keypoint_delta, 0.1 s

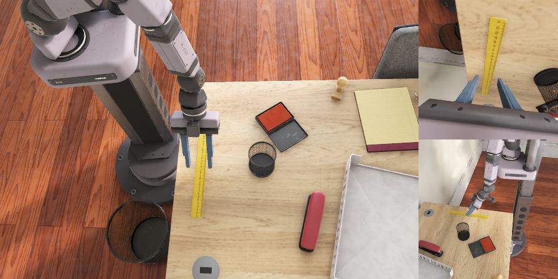R -139 944 372, -4 87 -50, 100 0 -8, 54. Camera 986, -10 90 43, 99 11 0

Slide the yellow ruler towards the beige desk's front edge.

R498520491500500499500500500
